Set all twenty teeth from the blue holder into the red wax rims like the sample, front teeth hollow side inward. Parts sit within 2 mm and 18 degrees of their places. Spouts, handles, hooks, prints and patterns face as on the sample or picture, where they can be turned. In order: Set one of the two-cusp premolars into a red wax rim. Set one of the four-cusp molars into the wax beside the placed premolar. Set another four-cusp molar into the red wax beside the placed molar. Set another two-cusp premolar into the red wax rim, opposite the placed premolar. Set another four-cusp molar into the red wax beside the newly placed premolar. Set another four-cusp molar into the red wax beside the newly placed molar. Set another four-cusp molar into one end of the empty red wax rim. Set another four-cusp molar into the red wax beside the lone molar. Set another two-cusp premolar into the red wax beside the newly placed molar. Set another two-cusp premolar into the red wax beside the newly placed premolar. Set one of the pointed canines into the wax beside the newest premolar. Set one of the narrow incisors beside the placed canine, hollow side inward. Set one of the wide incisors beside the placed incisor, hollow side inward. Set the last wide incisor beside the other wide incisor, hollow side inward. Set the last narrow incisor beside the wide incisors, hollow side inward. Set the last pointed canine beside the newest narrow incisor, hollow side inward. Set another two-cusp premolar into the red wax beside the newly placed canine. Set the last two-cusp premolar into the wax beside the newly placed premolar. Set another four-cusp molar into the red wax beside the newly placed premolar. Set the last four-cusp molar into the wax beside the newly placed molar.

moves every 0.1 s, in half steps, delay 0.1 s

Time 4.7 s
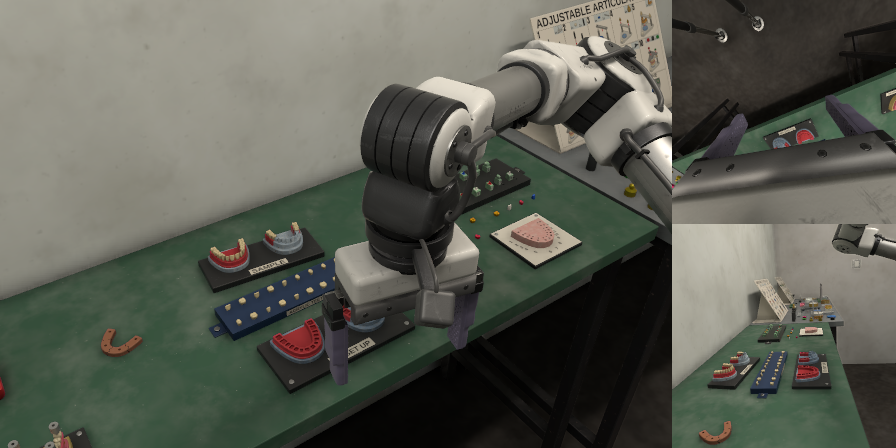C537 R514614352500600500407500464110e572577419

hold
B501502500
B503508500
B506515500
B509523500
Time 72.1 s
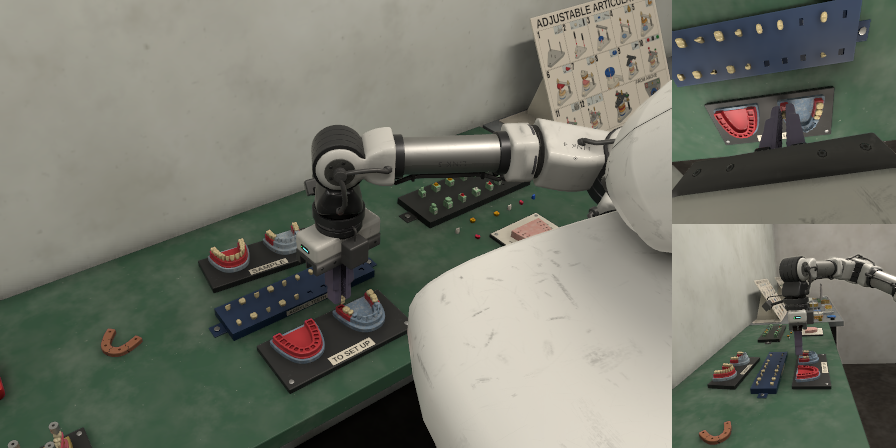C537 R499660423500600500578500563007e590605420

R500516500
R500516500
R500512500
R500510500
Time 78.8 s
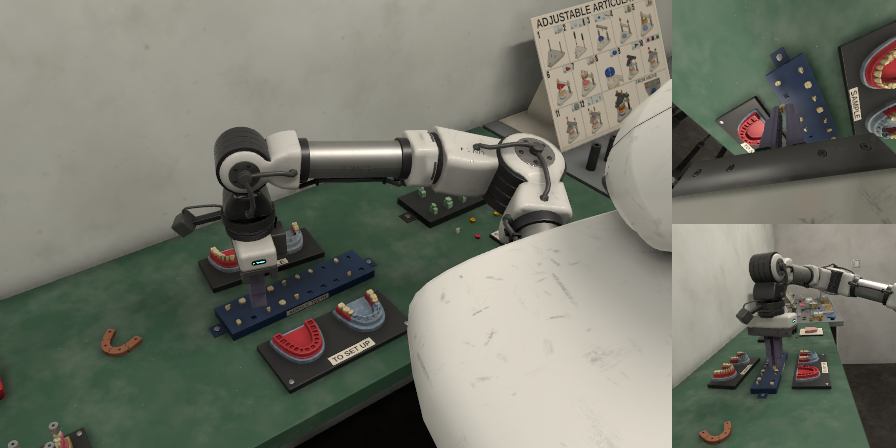C537 R471658419500600500474500597007e560612429

R511498484500538500500
R511498482500538500500
R511498482498538499500
R511500482498538499500
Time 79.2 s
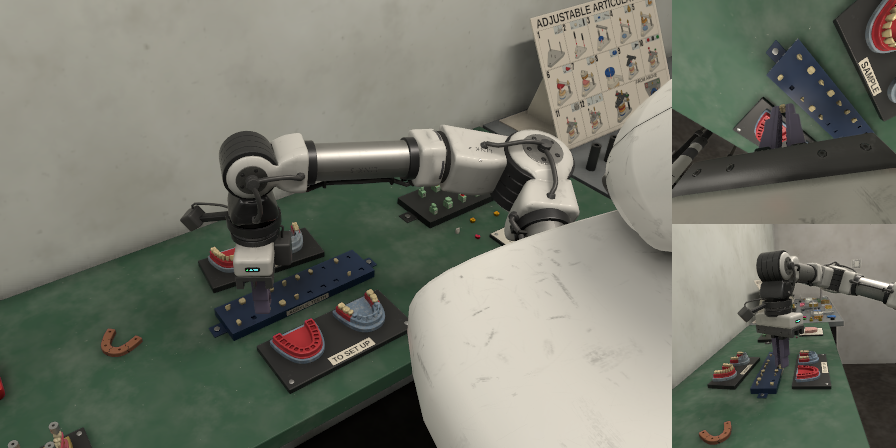C537 R473658415500600500501500600007e562610428

R511500482500538500500
R511502482500538500500
R513500485500538500500
R513502485500538500500
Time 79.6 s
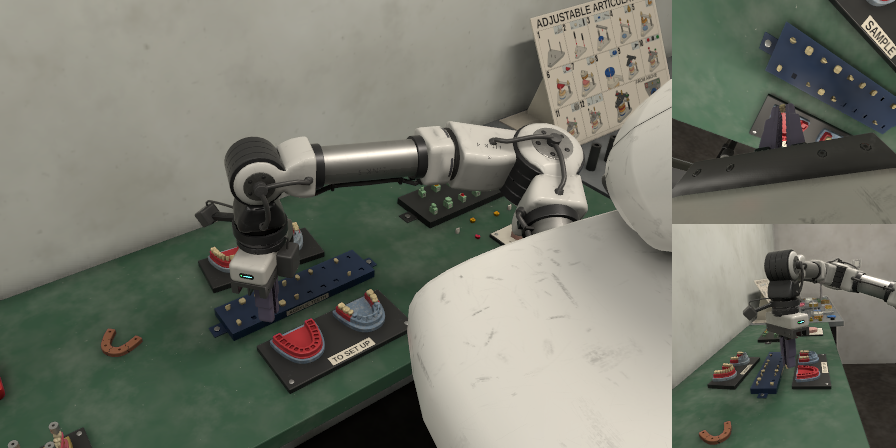C537 R475658412500600500529500596007e565608427

R511502484500538500500
R511504482500538500500
R510502486500540500500
R508502488500540500500
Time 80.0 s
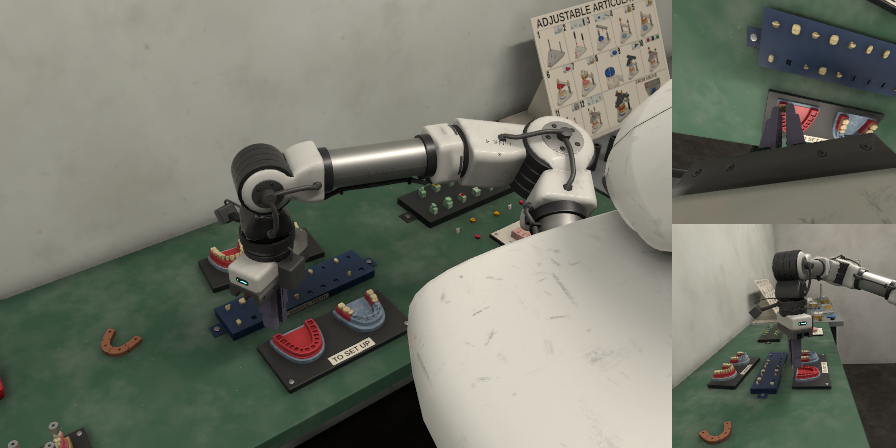C537 R478658408500600500554500584007e567605426

R505504491500536500500
R504508495500532500500
R503508497500524500500
R501506498
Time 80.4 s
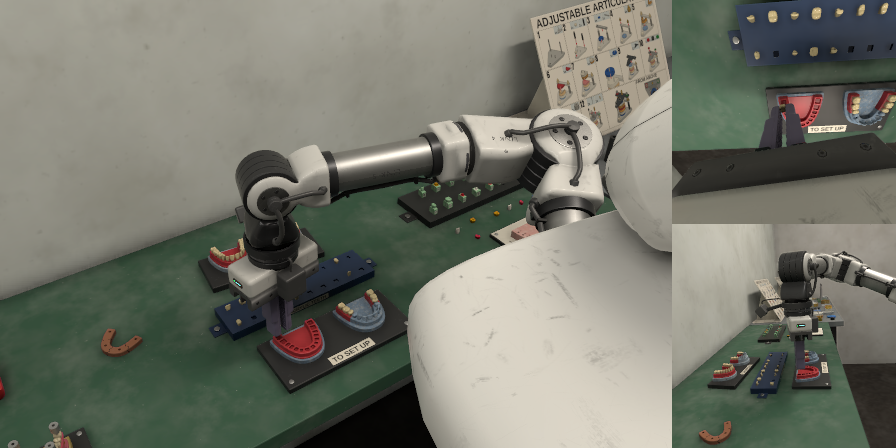C537 R479659406500600500574500567007e568602425

R500502500
R500500500498500499500
hold
R500500500500500500500
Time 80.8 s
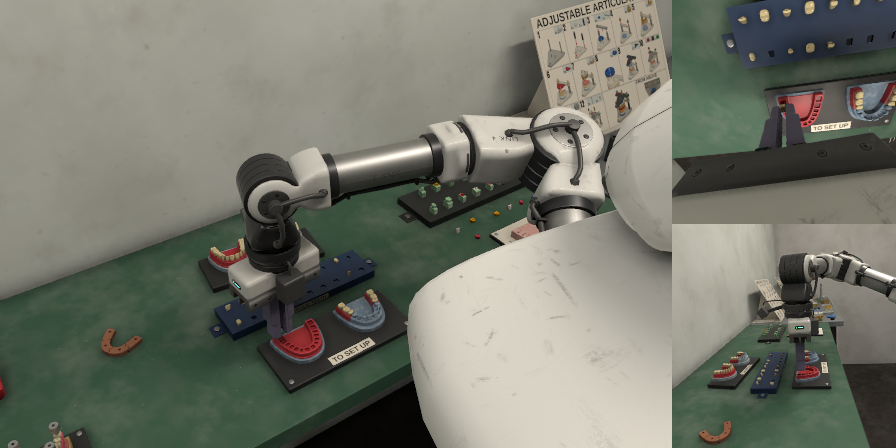C537 R479660406500600500578500563007e568601425

R500504500
R500512500
R500516500
R500514500
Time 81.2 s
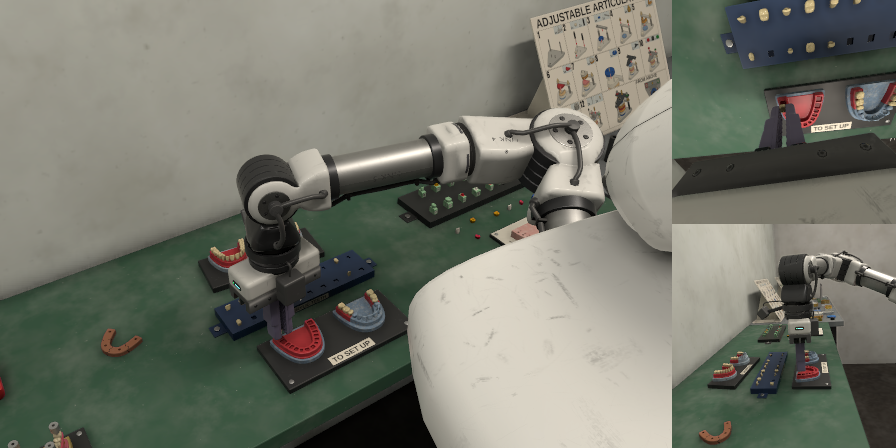C537 R479661406500600500578500563007e568602425

R500510500
R500510500
R500512500
R500516500
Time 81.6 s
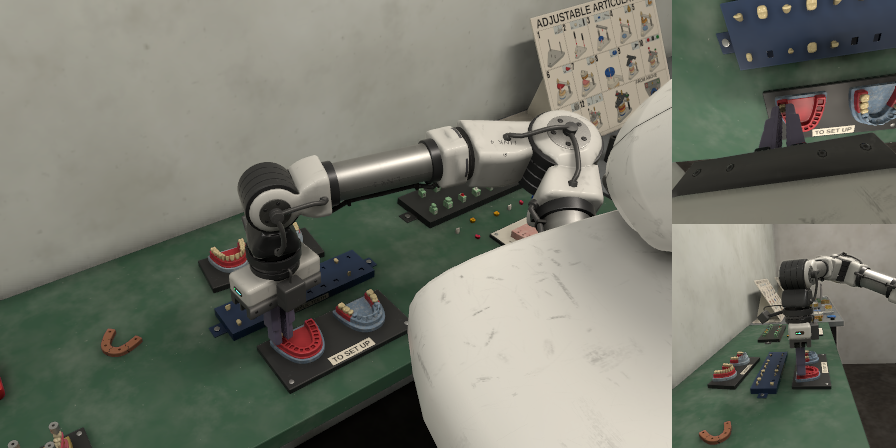C537 R479663406500600500578500563007e568603425

R500518500
R500520500
hold
hold
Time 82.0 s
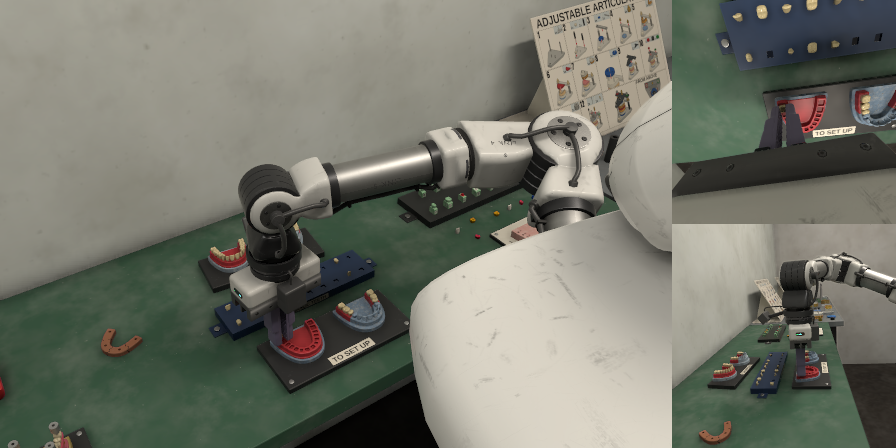C537 R479664406500600500578500563007e568603425

R500510500
R500502500498500499510
R500500500498500499509
hold
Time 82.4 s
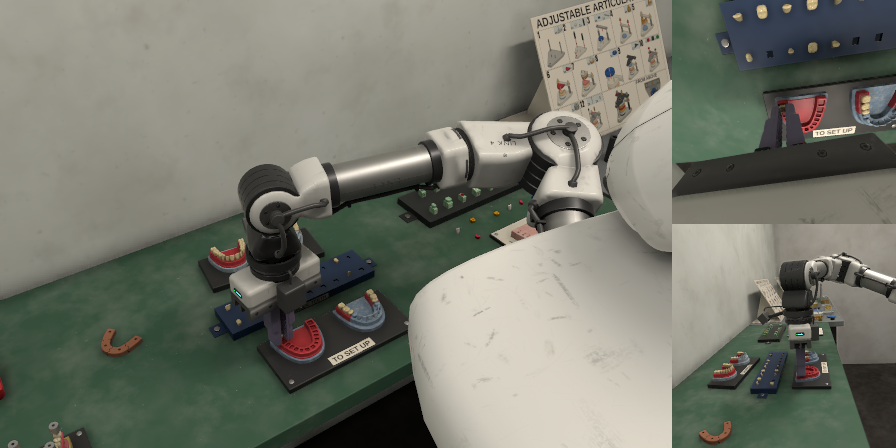C537 R479664406500600500578500563007e568603425

hold
R500498500
R500490500
R500480500500498500500
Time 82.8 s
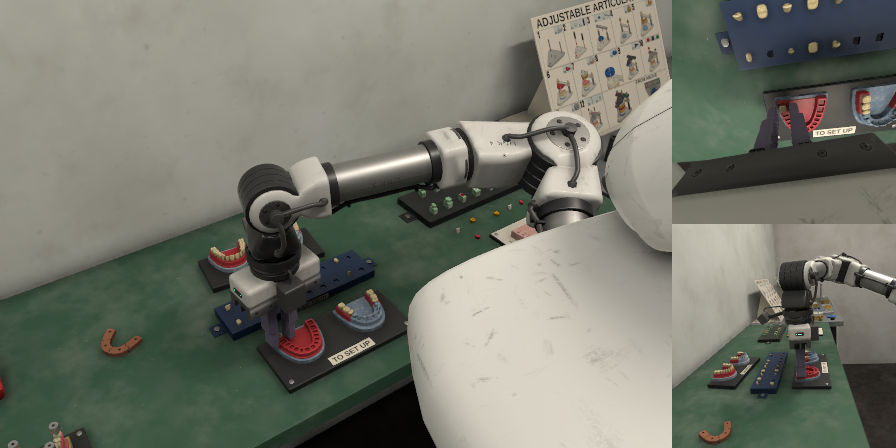C537 R479664406500600500578500563016e568603425

R499476502500488500500
R499478504500476500500
R500486508500468500500
R501494513500464500500
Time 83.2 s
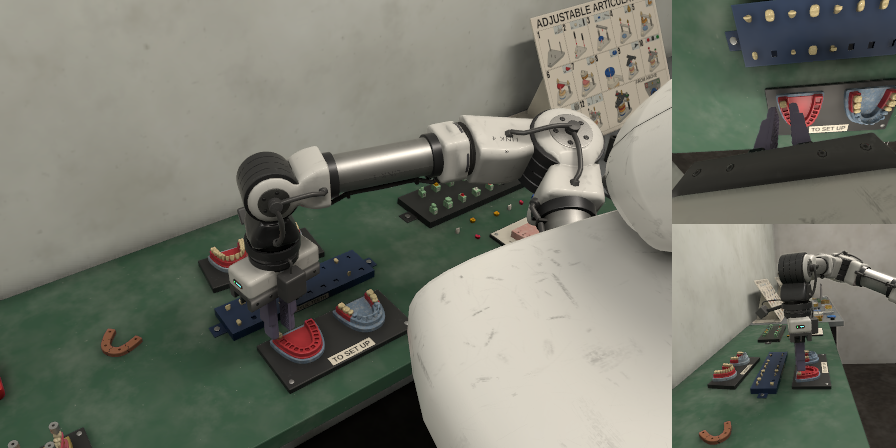C537 R479659407500600500572500569016e568602425

R501498517500462500500
R500498521500460500500
R500498523500462500500e498524508
R499498525500462500500
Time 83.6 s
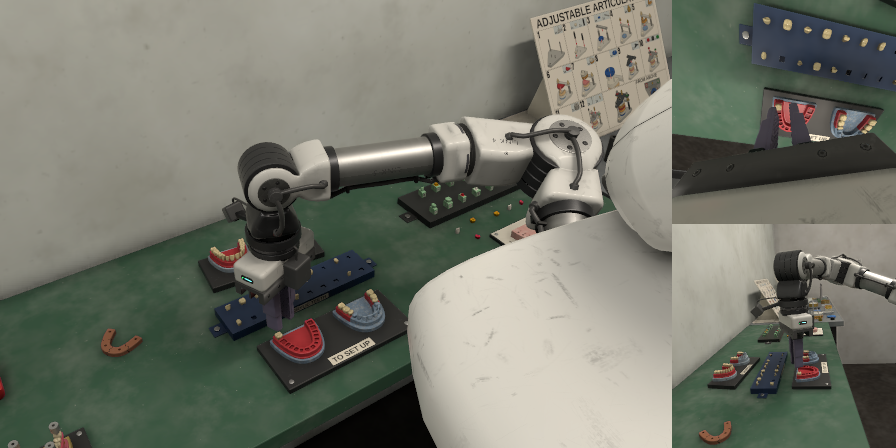C537 R479658410500600499551501586016e569605426

R499498525500462500500
R499498525502462501500
R501500525502462501500
R501500525500460500500
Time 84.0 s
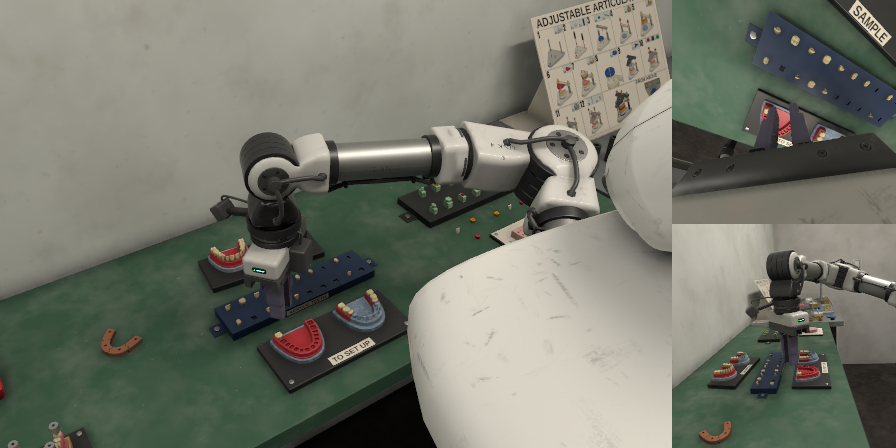C537 R479658415500600500525500597016e569609427

R502502523500460500500
R500502523500462500500
R499502525500462500500
R499502525500462500500
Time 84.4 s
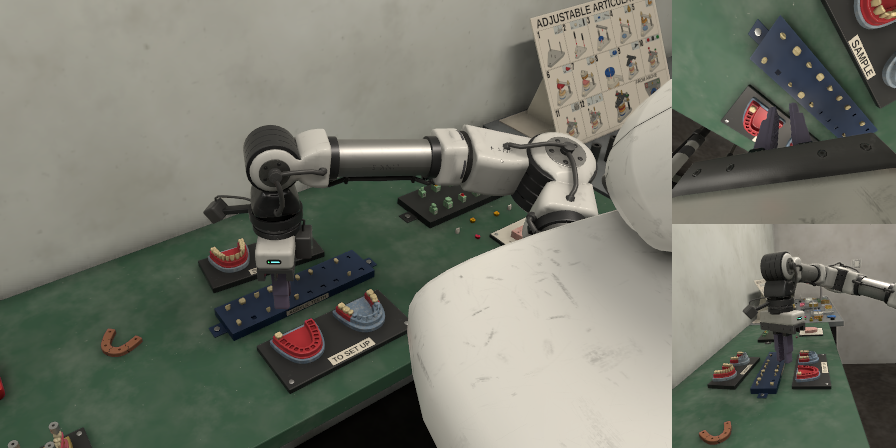C537 R479658420500600500497500600016e569612428

R500502523500462500500
R500504521500462500500
R501510519500462500500
R500518515500462500500
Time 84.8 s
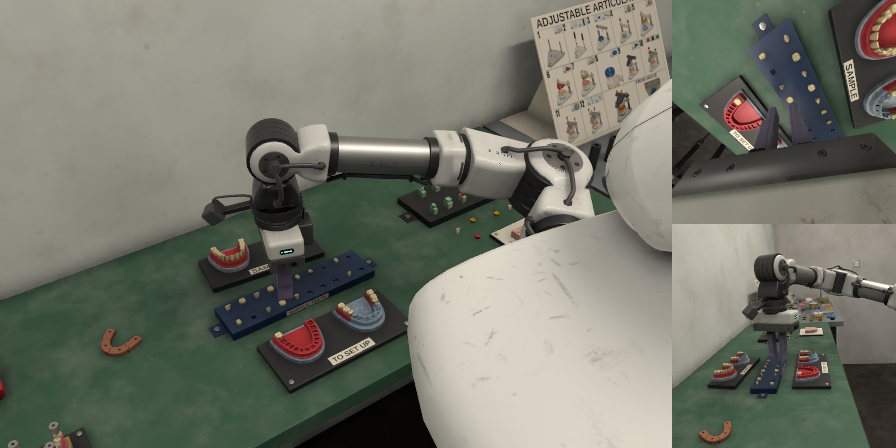C537 R479658425500600499470501595016e569615429

R499524510500464500500
R500524506502470501500
R501524502502482501500
R500522500
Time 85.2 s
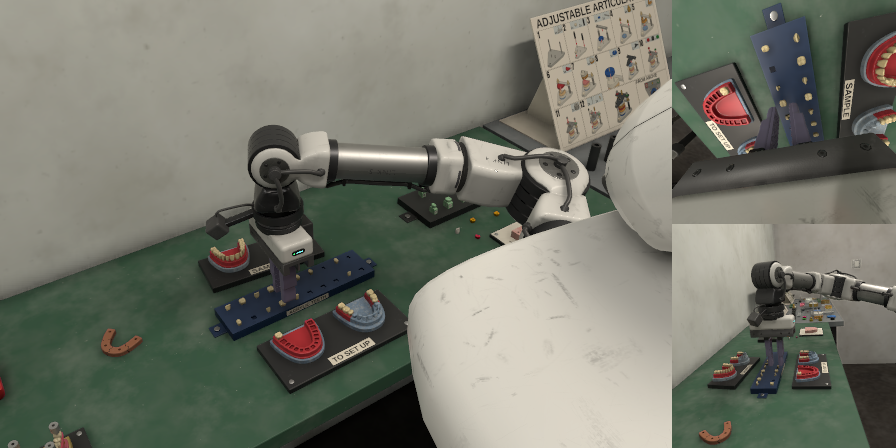C537 R479663427500600499447501585016e569618429

R500516500
R500510500
hold
hold
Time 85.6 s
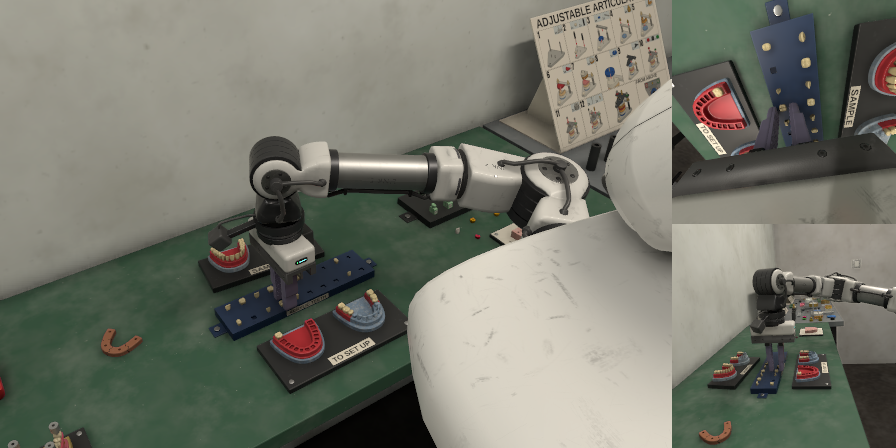C537 R479666427500600500445500583016e569620429

hold
R500500500500500500484
hold
hold
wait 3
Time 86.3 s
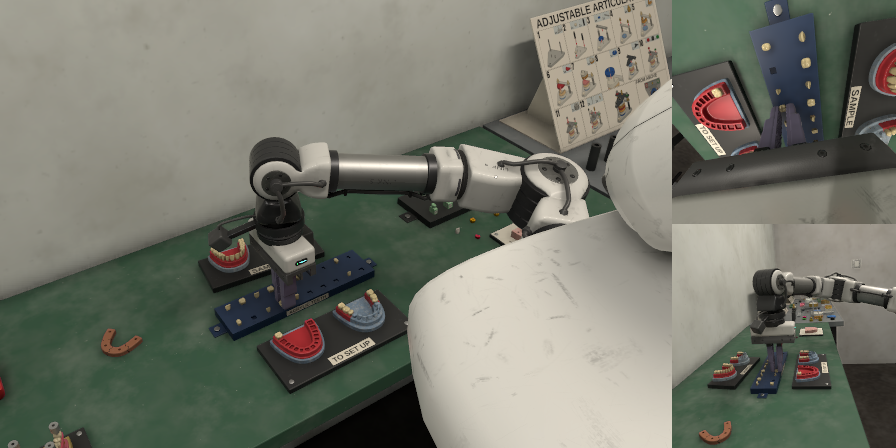C537 R479666427500600500445500583008e569620429

R500496500
R500488500
R501478498500506500500
R501472496500518500500
R500472492500530500500
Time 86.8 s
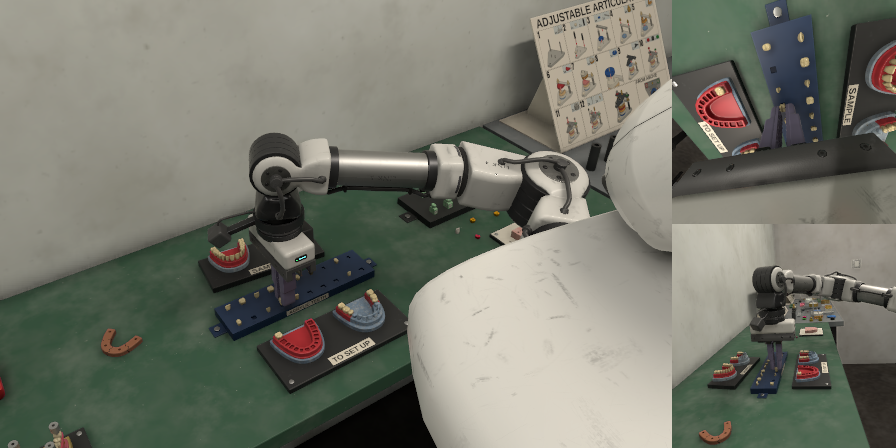C537 R479664427500600500446500584007e569619429

R499472487500536500500
R501480482498538499500
R503488476500538500500
R502496471500540500500
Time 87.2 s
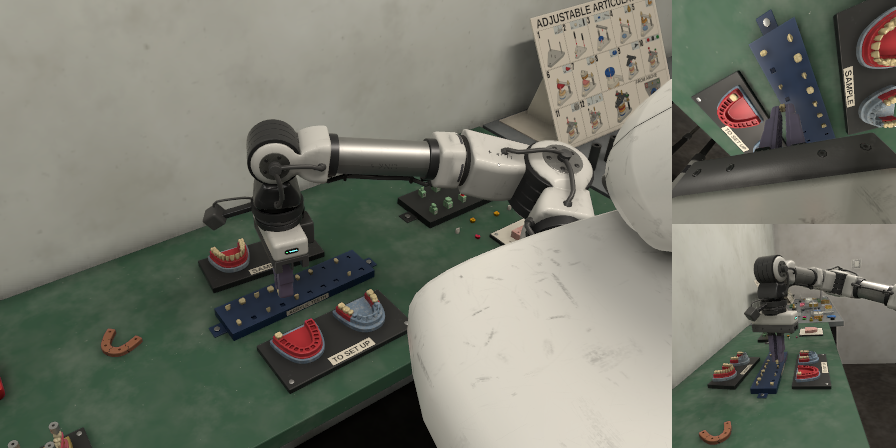C537 R479659425500600500467500595007e569614429

R502498471500540500500
R502498471498540499500
R502498470498538499500e502494499
R502500471500538500500
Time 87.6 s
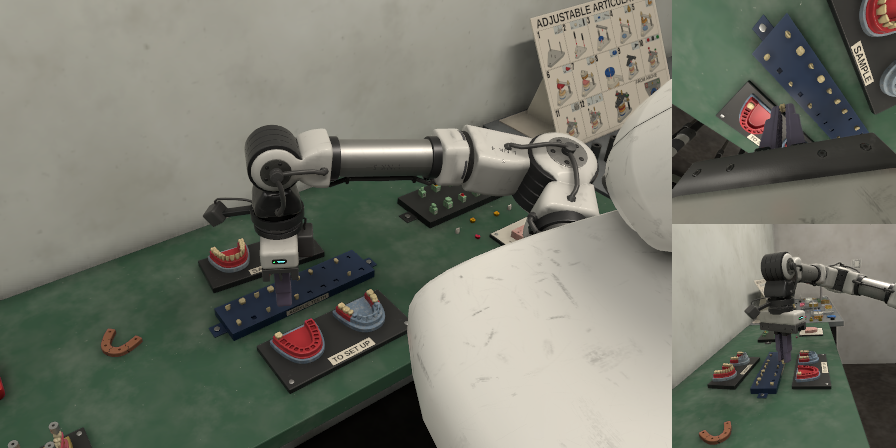C537 R480658419500600500495500600007e570611428

R502500471500540500500
R504500472500540500500
R504502470500538500500
R502504471500538500500
